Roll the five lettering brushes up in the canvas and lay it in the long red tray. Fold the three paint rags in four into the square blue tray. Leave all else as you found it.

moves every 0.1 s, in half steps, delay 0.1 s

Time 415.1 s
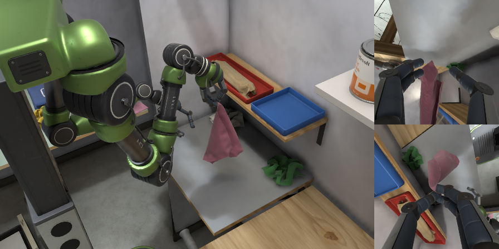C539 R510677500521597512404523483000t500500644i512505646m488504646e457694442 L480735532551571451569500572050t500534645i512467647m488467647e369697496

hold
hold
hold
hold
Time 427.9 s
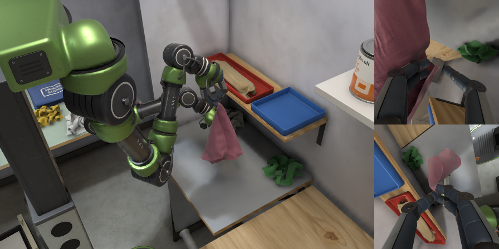C539 R510677500521597512404523483000t500500644i512505646m488504646e457694442 L522730505546553429571526565026t500522646i512479647m488479647e399699512

hold
hold
hold
hold
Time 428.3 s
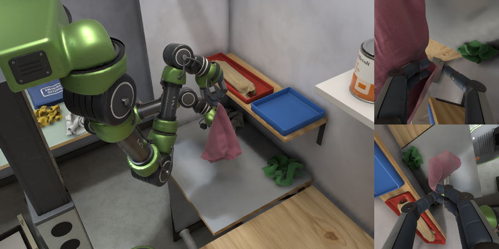C539 R510677500521597512404523483000t500500644i512505646m488504646e457694442 L522730505546553429571526565026t500522646i512479647m488479647e399699512

hold
hold
hold
hold
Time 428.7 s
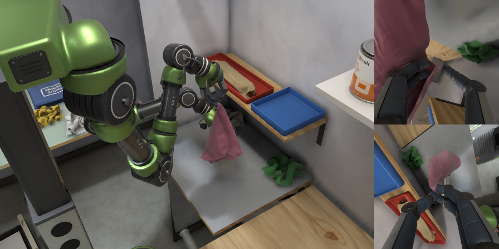C539 R510677500521597512404523483000t500500644i512505646m488504646e457694442 L522730505546553429571526565026t500522646i512479647m488479647e399699512

hold
hold
hold
hold
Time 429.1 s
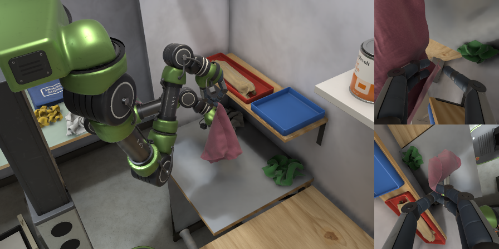C539 R510677500521597512404523483000t500500644i512505646m488504646e457694442 L522730505546553429571526565026t500522646i512479647m488479647e399699512

Lt500496500i500505500m500504500
Lt500495500m500505500
Lt500495500i500506500m500505500
Lt500495500i500506500m500505500
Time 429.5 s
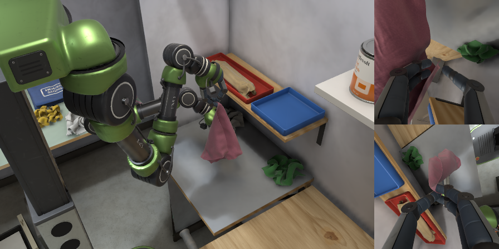C539 R510677500521597512404523483000t500500644i512505646m488504646e457694442 L522730505546553429571526565017t500518646i512483647m488483647e399699512

Lt500495500i500506500m500505500
Lt500495500i500506500m500505500
Lt500495500i500506500m500505500
Lt500495500i500506500m500505500
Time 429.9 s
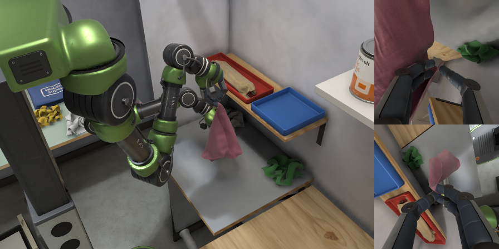C539 R510677500521597512404523483000t500500644i512505646m488504646e457694442 L522730505546553429571526565005t500512646i512490647m488489647e399699512

Lt500495500i500506500m500505500
Lt500495500i500506500m500505500
Lt500494500i500506500m500506500
Lt500493499m500507499
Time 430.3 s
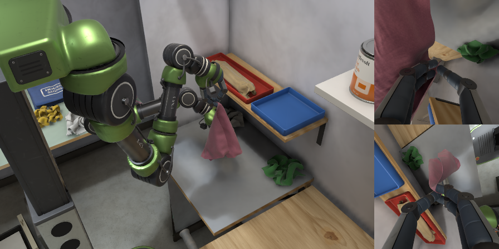C539 R510677500521597512404523483000t500500644i512505646m488504646e457694442 L522730505546553429571526565000t500509647i512494649m488492648e399699512

Lt500498499i500506498m500508499
Lt500488495i500512495m500509496
Lt500481490i500518491m500514493
Lt500474485i500522488m500519489
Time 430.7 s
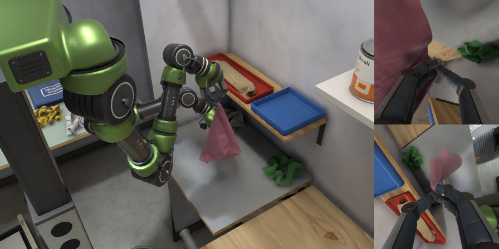C539 R510677500521597512404523483000t500501644i512505646m488504646e457694442 L522730505546553429571526565000t500506646i512496648m488495648e399699512

Lt500477487m500518490
hold
hold
Li500519490
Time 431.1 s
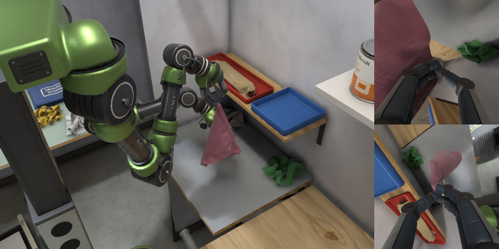C539 R510677500521597512404523483000t500501644i512505646m488504646e457694442 L522730505546553429571526565000t500504645i512497647m488496647e399699512

hold
hold
hold
hold
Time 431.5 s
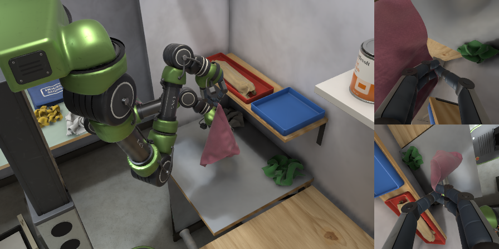C539 R510677500521597512404522483000t500501644i512505646m488504646e457694442 L522730505546553429571526565000t500504645i512497647m488496647e399699512

hold
hold
hold
hold
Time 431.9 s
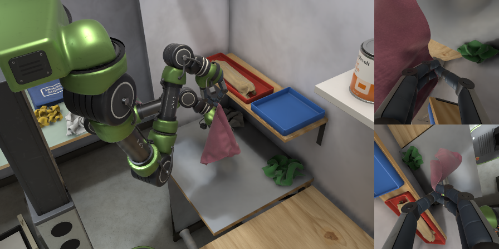C539 R510677500521597512404523483000t500501644i512505646m488504646e457694442 L522730505546553429571526565000t500504645i512497647m488496647e399699512

hold
hold
hold
hold
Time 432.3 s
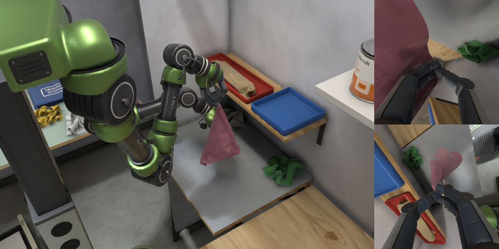C539 R510677500521597512404523483000t500501644i512505646m488504646e457694442 L522730505546553429571526565000t500504645i512497647m488496647e399699512

hold
hold
hold
hold
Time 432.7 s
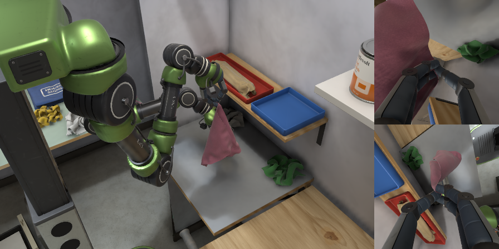C539 R510677500521597512404523483000t500501644i512505646m488504646e457694442 L522730505546553429571526565000t500504645i512497648m488496647e399699512

hold
hold
hold
hold
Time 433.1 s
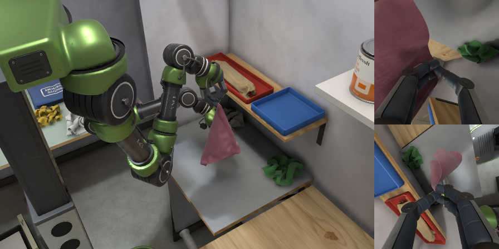C539 R510677500521597512404523483000t500501644i512505646m488504646e457694442 L522730505546553429571526565000t500504645i512497648m488496647e399699512

hold
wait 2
R496502495503498503500 L489496506505502502500
R493508492506498506500 L478492516510502505500
R491514486510498509500 L465488527517504507500
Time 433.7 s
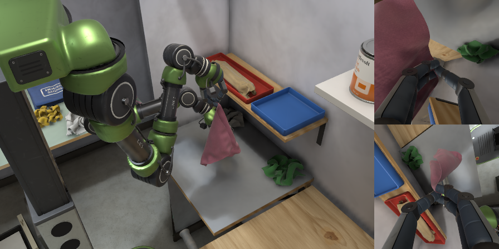C539 R510678499519597514404521483000t500501644i512505646m488504646e457694441 L520729506545556430571525566000t500504645i512497648m488496647e399699512

R490520482510498511500 L456486532522504509500
R488522479513496512500 L451482534524504508500
R488524479513496512500 L449482537525504510500
R488524479513496512500 L450482539525506510500
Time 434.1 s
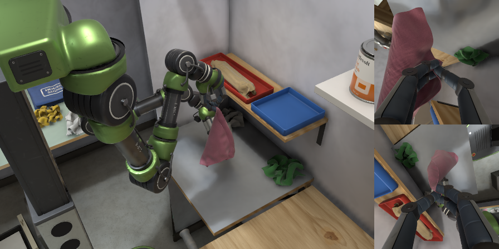C539 R508681497513597520403516482000t500501644i512505647m488504646e456696435 L513727512541565436571521567000t500503645i512497648m488496647e395699511

R488524479513496514500 L450482539525506510500
R489524481513496514500 L449480537525506510500
R488524483513496514500 L447478536525504510500
R488524483513496512500 L446476534525504510500
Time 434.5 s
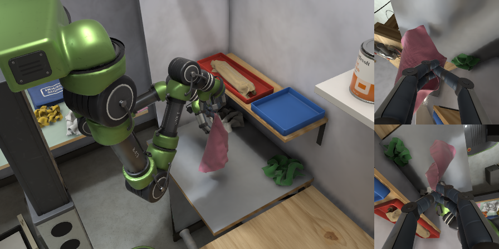C539 R507685494505596527402510481000t500501644i512505647m488503646e453698429 L505725518535576445572516567000t500502644i512497648m488496647e393699510

R488524483513494512500t500518489 L447472531527506510500
R488524485513494512500 L449470529527506510500
R488526485513494514500 L448466527525506510500
R489526487513494514500 L447464525525504510500
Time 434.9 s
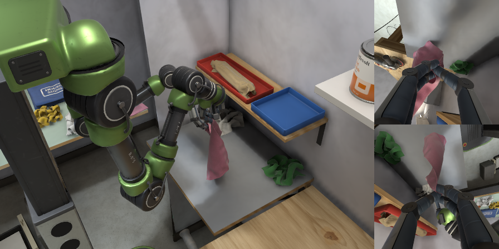C539 R505689492497594534402505479000t500501644i512505647m488503646e450699423 L497720523530585456573510567000t500502644i512497648m488496647e390699510

R489526487513494514500 L448462520525504510500
R489524487513494512500 L449460518525504510500
R487526488513494512500 L448460516525504510500
R488526489513494512500 L448458516525504510500
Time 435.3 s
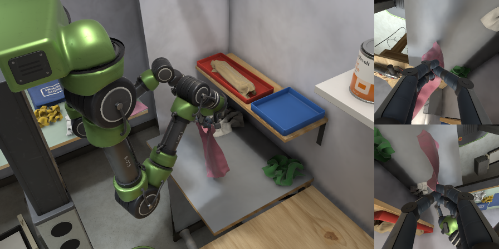C539 R503693490488591540403499475000t500501644i512505647m488503646e447699417 L489714527524591467574505567000t500501644i512497648m488495647e388700509

R490526489512494515500 L448458516525504510500
R490526489512494515500 L449458518525504510500t500483490
R490526489512492515500 L451458517525504510500
R490524491513494512500 L453460517522504509500
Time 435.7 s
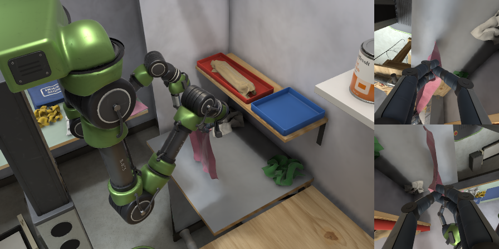C539 R502698489478586546405492471000t500501644i512505647m488503646e443700414 L480707531518597481576499565000t500501643i512496648m488496647e387700508

R490522491512494511500 L454462514522504509500
R491518493510496509500 L462468511520504508500
R491516493507496508500 L469476509515504505500
L480484505
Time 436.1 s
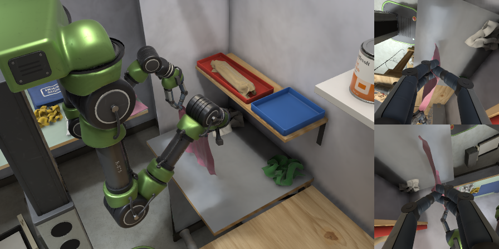C539 R500701488473582550406489468000t500501644i512505647m488503646e440699411 L474703532514599490577496564000t500500643i512496648m488496647e386700508

L488492502
L494496500503500501500
hold
hold
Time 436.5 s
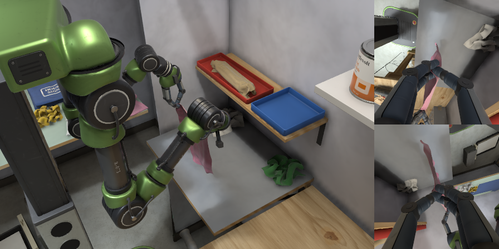C539 R500702488472582550406488468000t500501644i512505647m488503646e439699411 L473702533513599492577495563000t500500643i512497648m488496647e386700508

hold
hold
hold
hold
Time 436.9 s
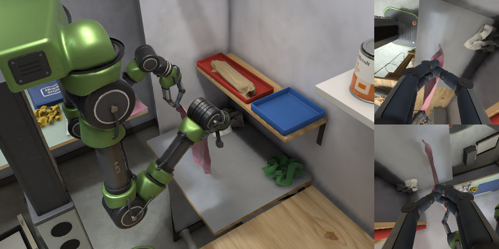C539 R500702487472582550406488468000t500501644i512505647m488503646e439699411 L473702533513599492577495563000t500500643i512497648m488496647e386700508

hold
hold
hold
hold
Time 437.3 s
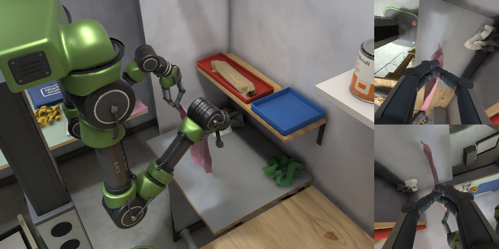C539 R500702488472582550406488468000t500501644i512505647m488503646e439699411 L473702533513599492577495563000t500500643i512497648m488496647e386700508

hold
hold
hold
hold
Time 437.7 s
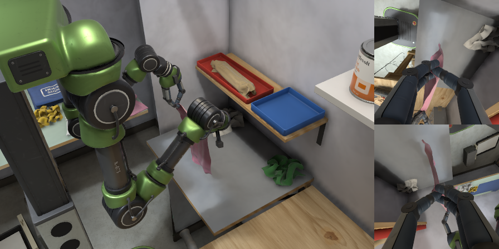C539 R500702488472582550406488468000t500501644i512505647m488503646e439699411 L473702533513599492577495563000t500500643i512497648m488496647e386700508

hold
hold
R492504494 L490504495
R483508489 L482508491
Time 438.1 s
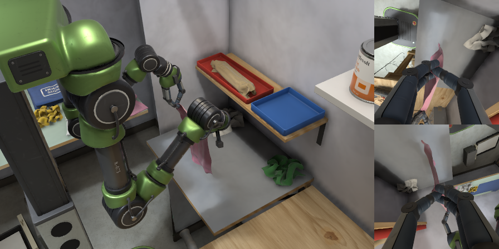C539 R500702487472582550406488468000t500501644i512505647m488503646e439699411 L473702533513599492577495563000t500500643i512497648m488496647e385700508

R472514480 L469514485
R464518476 L462518482
R464524475 L461524480497498499500
R469532479 L467530484
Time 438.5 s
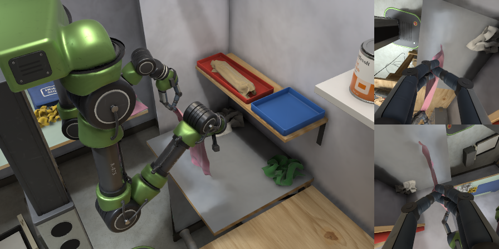C539 R495705484472582550406488468000t500501644i512505647m488503646e433699406 L468705530513599492577495563000t500500643i512497648m488496647e378699506

R485538488 L483538493
R502542499 L499542504500500500500
R517542507 L515544512
R525542512 L523542517
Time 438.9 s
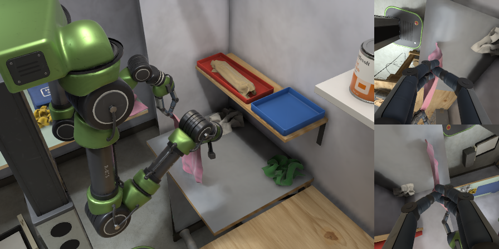C539 R494711483472582550406488467000t500501644i512505647m488503646e429698404 L467711530513599491577495564000t500500642i512497648m488495647e373699505

R531538517 L527540518
R534536518 L530536519503502501500
R534534518 L533534520
R534534518 L533532520
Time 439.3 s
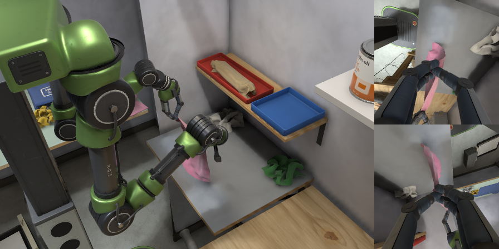C539 R500718487472582550406488467000t500501644i512505647m488503646e432699406 L472718533512599492578496563000t500499642i512497648m488495647e375699505

R534532518 L533532520
R534532518 L531532521
R534532518 L533532522503502501500
R534532518 L531534521
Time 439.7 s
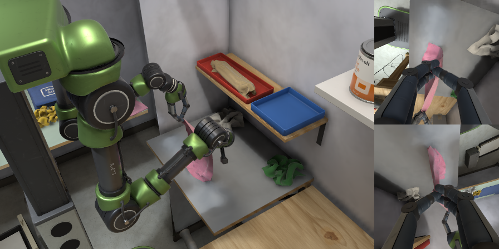C539 R505723490472582550406488467000t500501644i512505647m488503646e436699409 L477723536512599492578496563000t500499642i512497648m488495647e379699506

R532534519 L533534520
R534534518 L533532520
R534534518 L533532520
R534532518 L533532520501502502500
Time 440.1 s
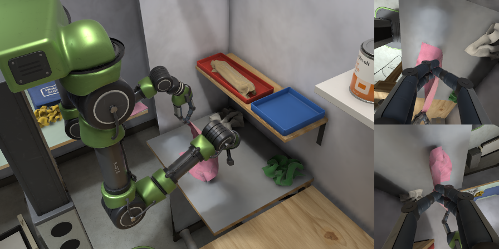C539 R510729493472582550406487467000t500501644i512505647m488503646e440699411 L483729539511599493579496562000t500499642i512497648m488495647e384700508

R534532520 L533532520
R532532519 L531532521
R532530519 L531530521
R529528517 L528530520502500499500
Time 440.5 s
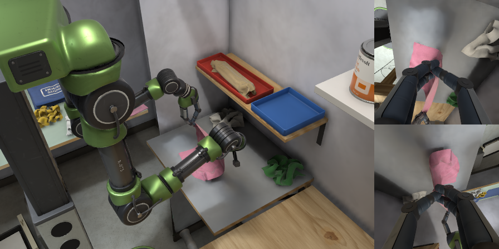C539 R516734496472582550406488467000t500501644i512505647m488503646e444700414 L488734543510599493579497561000t500499642i512497648m488495647e389700509

R526524514 L525524517
R520518510 L517518513503502501500
L511510507
R505504502
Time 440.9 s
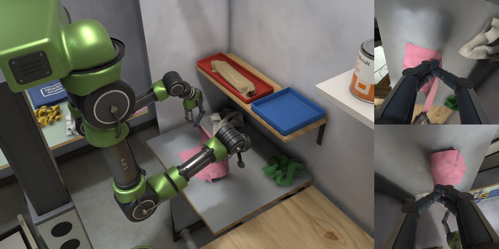C539 R519738498472582550406488467000t500501644i512505647m488503646e447699416 L492738545509599493580497560000t500499642i512497648m488495647e392699510

hold
hold
hold
hold
hold
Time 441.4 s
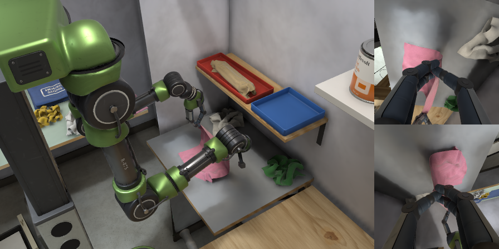C539 R520738499472582550406488467000t500501644i512505647m488503646e447699417 L492738545509599494580496560000t500499642i512497648m488495647e392699510

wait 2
R491488493 L490490495499498498500
R483480489 L482480491
R473468484 L471470485
R466462480 L466460480499498498500
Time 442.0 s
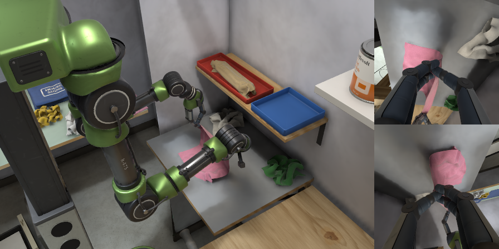C539 R519737498472582550406488468000t500502644i512505647m488504646e446699416 L491737544510599493579496561000t500499642i512497648m488495647e390699510

R462456477 L460456478
R460454476 L459454478499498498500
R460454476 L460454478499498498500
R460456476 L460454478
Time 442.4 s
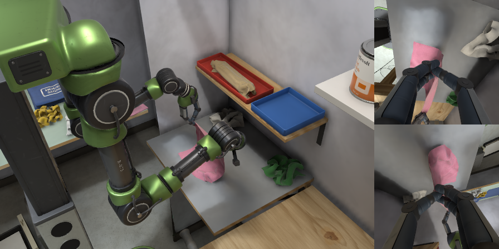C539 R513730495472582550406488468000t500501644i512505647m488504647e441700412 L485730541511599493579495562000t500499642i512498648m488495647e385700508

R460454476 L460454476497498499500
R460454476 L458454477
R460454476 L458454477497498499500
R460454476 L458454477499498498500
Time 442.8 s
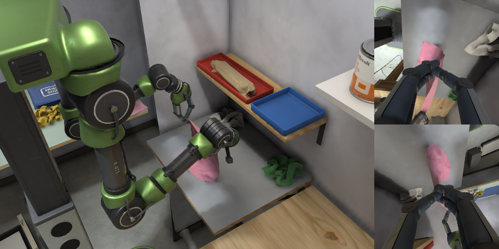C539 R507723491472582550406488468000t500502643i512505647m488504647e437699409 L479723537512599492578495562000t500499642i512498648m488495647e381699507

R460456476499500498500 L458454477499498498500
R457456475 L458456477
R457460473 L455458475498498501500
R454462472 L455462473497498503500
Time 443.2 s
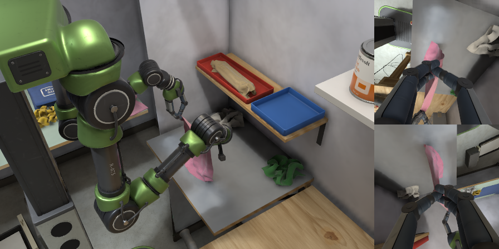C539 R500716487473582550406489468000t500502643i512505647m488504647e433699406 L473716534513599492577495563000t500499642i512498648m488495647e376699506

R452466472 L452466472495500504500
R451470470 L451470470496500506500
R452474472 L452472472496502506500
R454476472 L453476474496502508500
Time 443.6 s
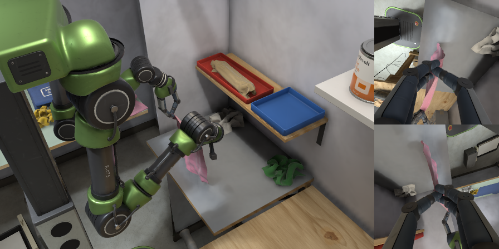C539 R493711483473582550406489468000t500502643i512505647m488504647e427698402 L466711529511599490577498563000t500499642i512498647m488495647e372698505

R462480477 L459480478
R470484481 L468484481498500505500
R481490488
L489494493
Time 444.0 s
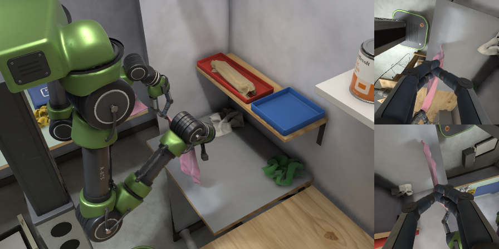C539 R487707479473582550406489468000t500502643i512505647m488504647e423696399 L459708526508599489578501563000t500499642i512498647m488495647e370698505

hold
hold
hold
hold
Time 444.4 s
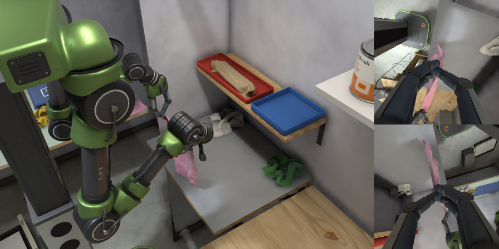C539 R487707479473582550406489468000t500502643i512505647m488504647e423696398 L459707525508599488578501563000t500499642i512498647m488495647e370698505

hold
hold
hold
hold
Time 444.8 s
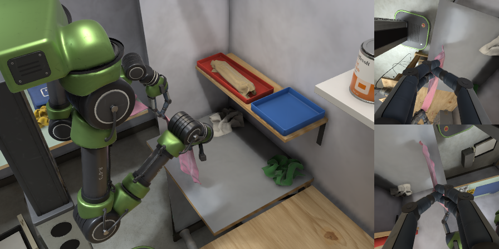C539 R487707479473582550406489468000t500502643i512505647m488504647e423696398 L459707525508599488578501563000t500499642i512498647m488495647e370698505

hold
hold
hold
hold
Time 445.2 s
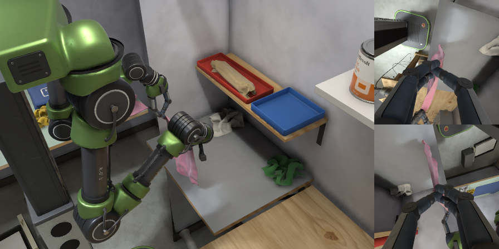C539 R487707479473582550406489468000t500502643i512505647m488504647e423696398 L459707525508599488578501563000t500499642i512498647m488495647e370698505

hold
hold
hold
hold
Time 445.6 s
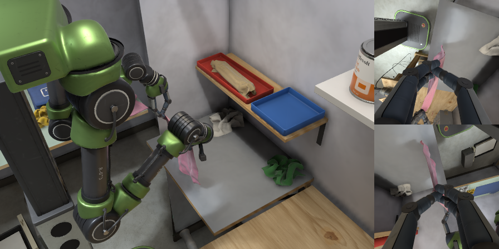C539 R487707479473582550406489468000t500502643i512505647m488504647e423696398 L459707525508599488578501563000t500499642i512498647m488495647e370698505

hold
hold
hold
hold
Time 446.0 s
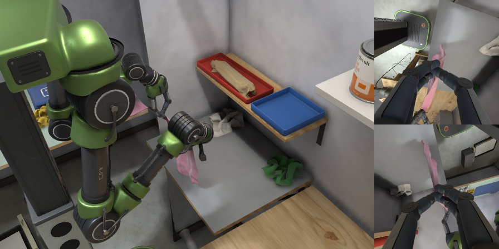C539 R487707479473582550406489468000t500502643i512505647m488504647e423696398 L459707525508599488578501563000t500498642i512498647m488495647e370698505

R505504502 L505504502501500497500
R511510507 L511510507
R521516512501500502500 L519516512502500495500
R527518516 L527518516504500492500
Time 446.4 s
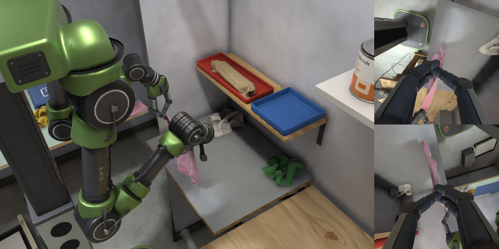C539 R488708480473582550406488468000t500502643i512505647m488504647e424697399 L460708526509599489578500563000t500498642i512498647m488496647e370698505

R532520519 L532520519504500492500
R534520520 L534520520504500492500
R537518521 L535518522
R537516521 L535516522
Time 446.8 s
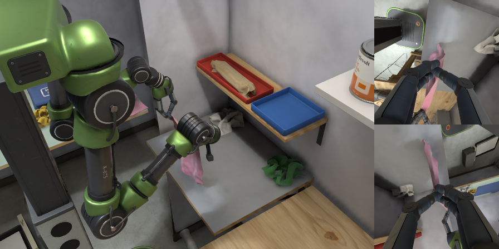C539 R493712483472582550406488468000t500502643i512505647m488504647e428698403 L466712529512599491578496563000t500498642i512498647m488496647e372698505

R535514522 L535514522
R535514522 L535514522
R535516522 L535514522
R534518520 L535516522
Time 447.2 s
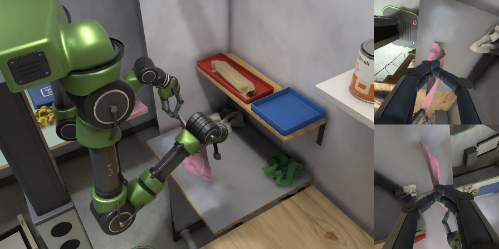C539 R500714487472582550406488468000t500502643i512505647m488504647e433699407 L472714533513599491578496563000t500498642i512498647m488496647e377699506

R534520520 L534518520502500499500
R532522519 L532522519
R531524517 L529524517
R529526517 L529526517502500499500
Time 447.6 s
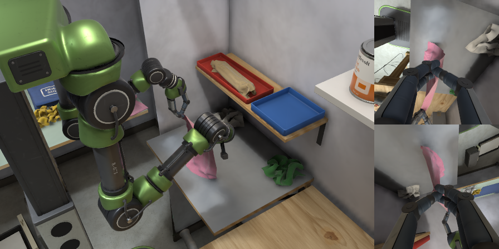C539 R505718490472582550406488467000t500502643i512505647m488504647e438699410 L478718536513599491578495563000t500498642i512498647m488495647e382699507

R529526517 L527528518
R527530516 L527530518504500499500
R529530515 L527530516
R527530516 L527530516503502497500
